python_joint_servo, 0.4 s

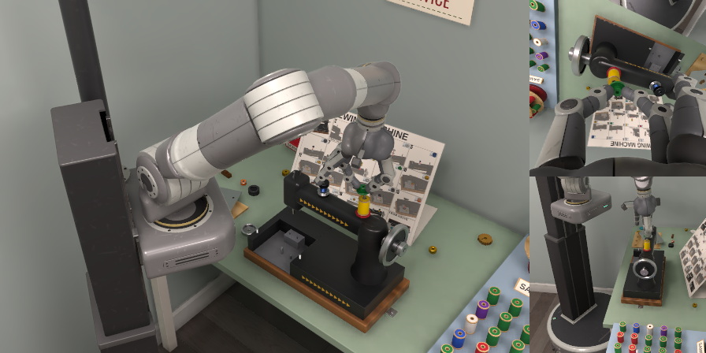R joints 67 47 84 122 -71 72 -112, 495 9 346, 2 8 -100, -71 70 4, 12, tips 0 -19 176, 30 99 175, 0 16 178, -30 99 175. Torso joints 862. Base. Camera -83 -1069 1321, 24 75 -62, 95 -32 -2
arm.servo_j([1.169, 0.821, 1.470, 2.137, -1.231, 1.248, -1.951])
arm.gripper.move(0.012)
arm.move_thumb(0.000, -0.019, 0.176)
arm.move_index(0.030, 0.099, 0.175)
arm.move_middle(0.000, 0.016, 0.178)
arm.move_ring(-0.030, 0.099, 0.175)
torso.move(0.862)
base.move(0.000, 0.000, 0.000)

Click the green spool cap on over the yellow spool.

arm.servo_j([1.175, 0.824, 1.461, 2.131, -1.233, 1.246, -1.960])
arm.gripper.move(0.000)
arm.move_thumb(0.000, -0.012, 0.173)
arm.move_middle(0.000, 0.005, 0.173)
